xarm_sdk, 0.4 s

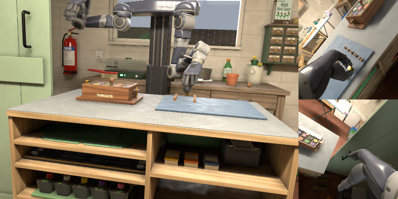R 405 -311 1279, 0 0 -100, 100 0 0, 96, tips 15 -12 123, 21 106 124, 4 106 125, -13 107 122, -28 104 102. L 351 318 946, 0 0 -100, -98 18 0, 11, tips 15 -35 125, 24 -60 126, 6 -61 125, -10 -40 59, -21 -39 54. Base. Camera 1576 576 1115, -92 -35 -18, -36 93 5
right.set_servo_cartesian([404.7, -310.8, 1279.3, -179.9, -0.1, 90.0])
right.set_gripper_position(850)
right.move_thumb(15.0, -12.1, 123.1)
right.move_index(21.1, 105.7, 124.2)
right.move_middle(4.0, 106.3, 125.3)
right.move_ring(-12.5, 106.7, 121.6)
right.move_little(-28.1, 104.4, 102.2)
left.set_servo_cartesian([351.4, 318.0, 945.8, 179.9, -0.2, -100.5])
left.set_gripper_position(97)
left.move_thumb(14.7, -34.7, 124.6)
left.move_index(24.3, -60.3, 125.7)
left.move_middle(6.2, -61.0, 125.2)
left.move_ring(-9.5, -39.6, 58.9)
left.move_little(-21.0, -39.1, 53.5)
base.move(0.0, 0.0, 0.0)

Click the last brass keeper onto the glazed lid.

right.set_servo_cartesian([404.5, -310.8, 1279.4, -179.9, 0.0, 90.0])
right.move_thumb(14.9, -12.0, 123.1)
left.set_servo_cartesian([361.8, 311.1, 1023.1, 180.0, 0.0, -99.0])
left.set_gripper_position(0)
left.move_thumb(16.8, -47.6, 120.5)
left.move_index(22.3, -52.3, 122.7)
left.move_middle(6.2, -54.9, 122.2)
left.move_ring(-10.5, -41.4, 56.9)
left.move_little(-21.0, -40.2, 52.1)
base.move(0.2, 0.2, 0.0)
